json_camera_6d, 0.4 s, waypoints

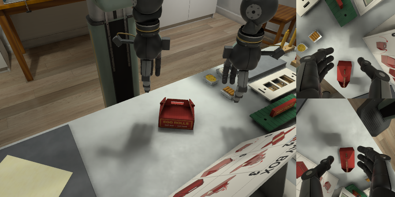R 2 -60 672, 2 75 66, 12 -65 75, 61, tips 0 -40 145, 23 38 147, 0 39 147, -23 38 147. L 253 -32 660, 3 74 67, -13 67 -73, 62, tips 0 41 145, 23 -38 147, 0 -39 147, -23 -39 147. Base. Camera 577, -2 -74 -67
{"right": {"position": [0.002, -0.060, 0.672], "rotation": [-0.993, -0.066, 0.102, 0.120, -0.653, 0.748], "gripper": 0.061, "thumb": [0.000, -0.040, 0.145], "index": [0.023, 0.038, 0.147], "middle": [0.000, 0.039, 0.147], "ring": [-0.023, 0.038, 0.147]}, "left": {"position": [0.253, -0.032, 0.660], "rotation": [0.991, 0.068, -0.117, -0.133, 0.665, -0.735], "gripper": 0.062, "thumb": [0.000, 0.041, 0.145], "index": [0.023, -0.038, 0.147], "middle": [0.000, -0.039, 0.147], "ring": [-0.023, -0.039, 0.147]}, "base": [0.000, 0.000, 0.000]}

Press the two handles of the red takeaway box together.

{"right": {"position": [-0.013, -0.065, 0.669], "rotation": [-0.993, -0.069, 0.099, 0.120, -0.655, 0.746], "gripper": 0.062, "thumb": [0.000, -0.041, 0.145], "index": [0.023, 0.039, 0.147], "middle": [0.000, 0.039, 0.147], "ring": [-0.023, 0.039, 0.147]}, "left": {"position": [0.253, -0.031, 0.659], "rotation": [0.991, 0.068, -0.117, -0.133, 0.665, -0.735], "gripper": 0.062, "thumb": [0.000, 0.041, 0.145], "index": [0.023, -0.039, 0.147], "middle": [0.000, -0.039, 0.147], "ring": [-0.023, -0.039, 0.147]}, "base": [0.000, 0.000, 0.000]}
